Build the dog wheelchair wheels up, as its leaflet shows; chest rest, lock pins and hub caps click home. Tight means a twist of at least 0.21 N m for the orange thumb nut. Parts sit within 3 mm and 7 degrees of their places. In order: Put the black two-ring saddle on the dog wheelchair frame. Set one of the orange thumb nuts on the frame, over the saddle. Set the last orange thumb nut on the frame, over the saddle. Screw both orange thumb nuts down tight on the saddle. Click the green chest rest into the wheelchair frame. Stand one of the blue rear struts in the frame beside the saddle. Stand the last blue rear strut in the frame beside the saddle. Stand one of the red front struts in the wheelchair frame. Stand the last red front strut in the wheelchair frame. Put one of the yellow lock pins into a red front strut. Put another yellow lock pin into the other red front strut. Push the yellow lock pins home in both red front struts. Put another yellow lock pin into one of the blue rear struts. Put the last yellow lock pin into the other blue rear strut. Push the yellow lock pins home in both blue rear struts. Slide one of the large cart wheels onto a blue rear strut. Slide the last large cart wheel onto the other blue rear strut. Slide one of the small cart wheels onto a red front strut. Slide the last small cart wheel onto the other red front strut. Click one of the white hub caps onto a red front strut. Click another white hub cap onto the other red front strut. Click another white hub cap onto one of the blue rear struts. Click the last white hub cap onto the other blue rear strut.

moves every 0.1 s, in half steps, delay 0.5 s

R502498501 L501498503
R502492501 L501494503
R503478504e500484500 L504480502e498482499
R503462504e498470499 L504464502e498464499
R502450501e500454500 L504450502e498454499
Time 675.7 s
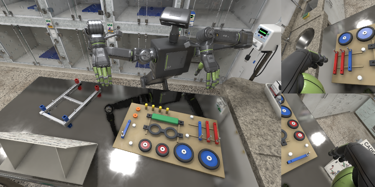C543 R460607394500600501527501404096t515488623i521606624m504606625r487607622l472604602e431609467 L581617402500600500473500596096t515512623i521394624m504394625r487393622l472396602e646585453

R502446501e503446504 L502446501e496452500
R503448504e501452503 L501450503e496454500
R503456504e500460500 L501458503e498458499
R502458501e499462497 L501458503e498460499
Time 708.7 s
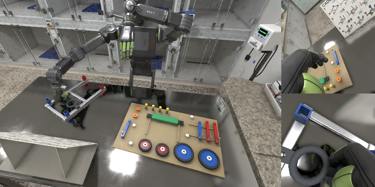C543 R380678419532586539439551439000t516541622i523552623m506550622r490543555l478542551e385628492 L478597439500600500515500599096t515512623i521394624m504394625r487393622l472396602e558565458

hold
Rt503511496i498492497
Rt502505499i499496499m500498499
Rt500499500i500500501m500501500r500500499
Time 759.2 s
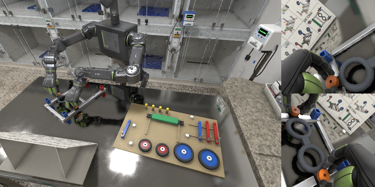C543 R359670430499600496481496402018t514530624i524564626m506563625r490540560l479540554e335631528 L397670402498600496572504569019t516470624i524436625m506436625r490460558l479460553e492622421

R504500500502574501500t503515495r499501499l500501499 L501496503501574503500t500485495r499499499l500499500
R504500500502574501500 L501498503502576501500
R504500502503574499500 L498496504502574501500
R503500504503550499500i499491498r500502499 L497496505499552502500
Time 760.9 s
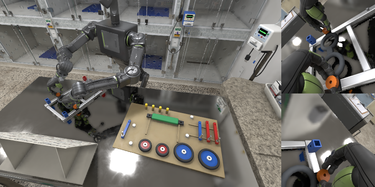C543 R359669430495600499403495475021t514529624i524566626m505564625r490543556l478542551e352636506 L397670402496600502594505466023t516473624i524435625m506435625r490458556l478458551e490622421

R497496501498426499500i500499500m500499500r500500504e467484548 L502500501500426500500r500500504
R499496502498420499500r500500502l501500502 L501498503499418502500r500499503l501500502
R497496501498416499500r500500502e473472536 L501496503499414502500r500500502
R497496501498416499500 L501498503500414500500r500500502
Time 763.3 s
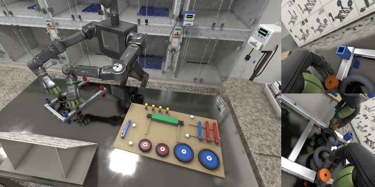C543 R359670430503600497573496432025t515525624i524565625m506565625r490540566l479539560e339629520 L397670402501600496478504597022t516473625i524435625m506435625r490460566l479461560e469622426

R503498504499572502500t502515496i499491498m499491497r500500497 L503496499500572500500t500485496i499507498m499507498r500500497l501499497e565488477
R503496504500580500500r500500497l500500498 L504496500500582500500
R504496502500580500500i499491498r500500497l500500498e493504519 L503498499501582503500m500507497r500500497l500500498
R504498502500582500500l500500498 L503498499501582503500r500499497l500500498
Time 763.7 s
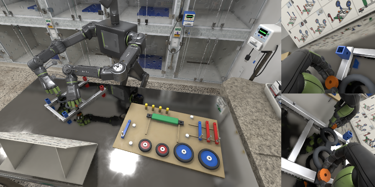C543 R359670430503600497571496430021t515529624i524565625m506565625r490540564l479539558e338629521 L397670402501600496480504598020t516471624i524436625m506435624r490460564l479461558e470622426

R504498502500584500500r500501497l500501498 L503498499502584501500
R504498502500574500500 L503496499502572501500r500499498l500499498e547488495
R502498501498550499500 L503496499499548502500
R502498501500532500500t502516495m500492497r500501499l500501499 L500496500499532502500
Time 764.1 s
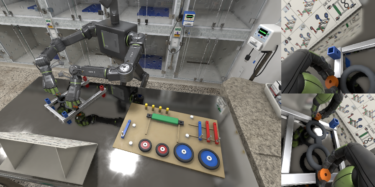C543 R359670430500600496521497402020t515529624i524564626m506564625r490540560l479540554e334629528 L397670402499600496539504592019t517471624i523436625m506436625r490460560l479460555e485620422

R501498503500526500500 L499496502501528503500t499485495r499499499l500499499e512494499
R501498503500526500500 L499496502501526503500
R501498503500526500500r499501499l500501499 L502496501500524500500
R502498501502524501500 L502496501500524500500t499485496r500499499
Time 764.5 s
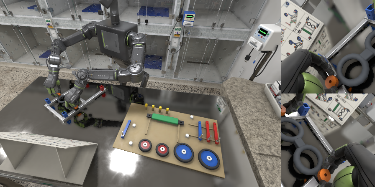C543 R359670430498600496472496404020t515529624i524564625m506564625r490541557l479541552e336631526 L397670402498600498577503564019t517471624i524436625m506436624r490459558l479460552e495618420

R504498502501526503500 L501496503500526500500e498494499
R504498502499540502500 L501496503500540500500
R504498502500558500500 L501498503500558500500
R502498501500566500500 L501498503501568503500
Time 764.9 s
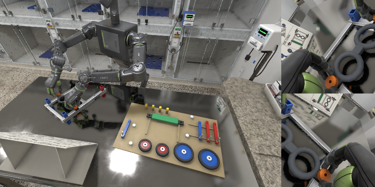C543 R359670430498600496453496412020t515529624i524564625m506564625r490541557l478541552e338632523 L397670402496600498588504547019t516470624i524436625m506436624r490458557l478459551e497617420

R502498501500572500500e545502442 L501496503501574503500
R502498501500576500500 L501496503500578500500
R504498502502558501500 L500496504499560502500
R503498504502528501500 L499496506499530502500
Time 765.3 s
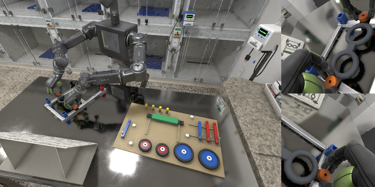C543 R359670430496600497431495428020t515529624i524564625m506564625r490542556l478542551e343634516 L397670402497600499598503521019t516470624i524436625m506436624r490458556l478458551e497617420

hold
Rt504515496r500501500
hold
hold
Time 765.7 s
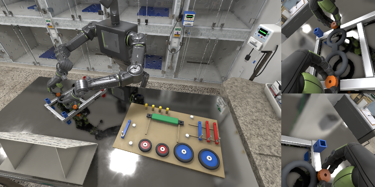C543 R359670430495600499403495477020t514529624i524564625m506564625r490542556l478542551e353635505 L397670402496600502593504465019t516470624i523436625m506436624r490458556l478458551e489621421

R500498500500496500500t501508498i499496499m500496499 L499496502500498500500t500492498i500503499m500504499
R500498500498490499500t499500500i500499500m500500501r500499500 L499496502500490500500t500499500i500499500m500501500
R501498503498466499500t500498500i500502500m500502500 L499496502500464500500t500502500i500498500m500498500
R500498504498440499500t500496500i500504500m500504500 L497496501498440499500t500503500i500496500m500496500
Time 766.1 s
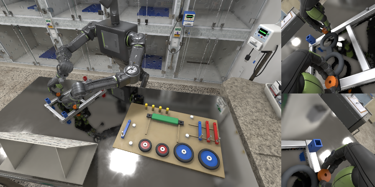C543 R359670430495600500402495480020t515529624i524564625m506564625r490543556l478542551e353635504 L397670402496600502592504461019t515471624i523437625m506436624r490458556l478458551e488622422

R500498504498428499500t500494500i500506500m500506499r500499502l500499501e449492557 L499496502498428499500t501505500i500494501m500494500r500501502l500501501
R498498504498428499500i500505500m500505500r500499506l501497503 L498496504499428502500t501505499i500494500r500503503l500501504
R496496503500430500500t500498500l501497504 L501498503499430502500i500497500r500501506l500501503e512498499
R496496503500430500500l501499505 L501500503500430500500t500501500i500499500r500501504l501501505
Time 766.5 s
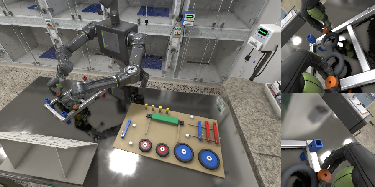C543 R359670430495600499404495473022t514528624i524565626m506565626r490542556l478542551e351635507 L397670402496600502595504468022t515472625i524436625m506435625r490458556l478458551e490621421

R496498503498426499500r500500502l500500504 L502500501500424500500l501501504
R499498502498422499500i499499500r500500502l501499503e470482545 L500498500500418500500r500500502l501501504
R499496502498418499500r500500502l500500502 L499496502500416500500r500500502l500500502
R497496501498418499500r500500502l500500502 L501496503500416500500r500500502
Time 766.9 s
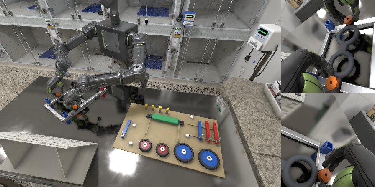C543 R359670430497600497431495428034t514523624i524571626m506571625r490541560l478540553e341633519 L396670402496600499598504519033t516478624i524429625m506429625r490460559l478460554e497618420

R497496501498420499500r500500502 L501498503498418499500r500500502l500500501e430502509
R497496501498422499500 L502500501499420497500r500500502
R498496499500422500500 L502498501501420498500
R501498498500418500500 L503500504501418498500
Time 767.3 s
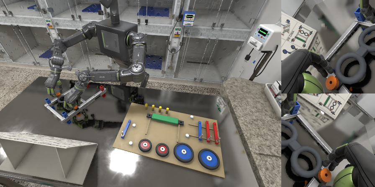C543 R359670430499600496490496401034t514523624i523571626m506572626r490541564l479539558e335629528 L396670402497600497566504575034t515478624i524429625m506429625r490460564l479461559e492619421

R503496499498428499500 L504500505499426497500
R504498502498458499500 L504500505501458498500
L504498502501488498500
Le493492501
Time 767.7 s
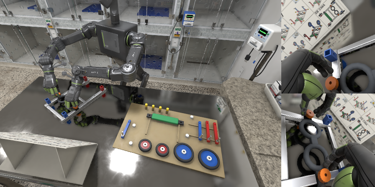C543 R359670430502600496547496412034t514523624i523571626m506572626r490541566l478539560e335628526 L396669402499600496510504599034t515478624i524429625m506429625r490460566l478461560e477620423

R504496502 L504498502
hold
hold
R503498499499502502500t501502500i500497500m500497500 L503500499t500498500i500502500m500502500
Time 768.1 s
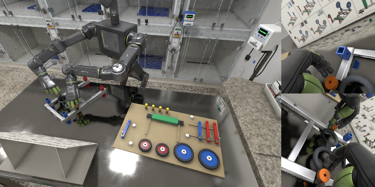C543 R359670430504600497574495434034t514523624i523571626m506572626r490541566l478539560e338628520 L396670402501600496476504597034t515478624i524429625m506429625r490460566l478461560e468622427

R503498499501502503500t501505500i500494500m500495500 L505500498500502500500t500495500i500504500m500504500
R503498499501502503500m500494500 Li500504500m500504500
R503498499500502500500t500504500i500494500m500494500 L503500499500502500500t499495500i500504500m500504500
R502498501500504500500t500501500 L502498501500504500500t499501500i500504500m500504500
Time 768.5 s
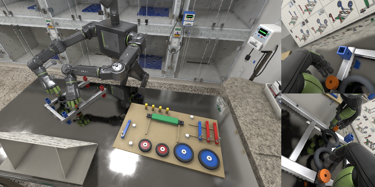C543 R359670430504600497574495433034t514523624i523571626m506572626r490541566l478539560e338628520 L396670402501600496477505597034t515478624i524429625m506429625r490460566l478461560e467621427

R502498501500510500500t500504499i500497499m500499499 L502498501500508500500t500501500i500504500m500504500
R501498503500538500500t501509498i500496498m500498498r500500497l501500497e485494526 L503498499500536500500t500495499i500501500m499500500
R501498503500568500500t501510497m500497498 L503498499501568503500t501487498i499503499m500503499r500499498l501500498
R503498504499578502500t501511497i499493498m500495498r500500497 L504498500501580503500t501482496i499506498m500505498r500500497l501500497
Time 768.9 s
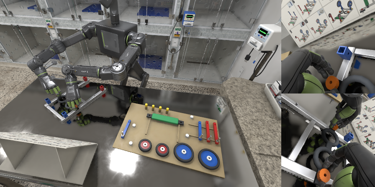C543 R359670429503600497573496432024t515526624i523566626m506566626r490541566l478539560e338628520 L397670402501600496478505597027t515475624i524433625m506433625r490460566l478461560e468621427

R505498503500578500500t502511497i498491498m500494498r500500497l501501497e490504524 L504498500500578500500t501483495i499508497m500506497r500500497
R505496503498578499500t502512497i498490498m500493498 L503498499500578500500r500500497l501500497e567492487
R504498502498582499500t503514496i498490497r500500497l500500498 L503496499499582502500t500484495i499510497m500507497r500500497
R504498502500584500500t503515496m500493497r500501497l500500498 L502496501501584503500m500507498r500500497l500500498
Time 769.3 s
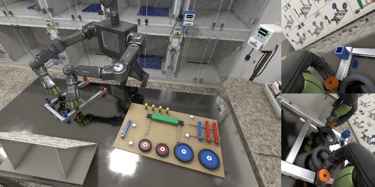C543 R358670430502600497558496418021t515528624i524565625m506564625r490541564l479539558e335627525 L396670402501600496498504600023t515474624i524436625m506436625r490460566l479461560e476620424

R504498502500582500500l500500498 L502496501501582503500r500500497l500500498e538482495
R504498500500580500500t504515496r500501498l500501498 L502496501501580503500
R504498500500576500500 L500496500501576503500r500499498l500499498
R502498501500572500500t504516496m500494498r499501498l500501499 L499496502501572503500
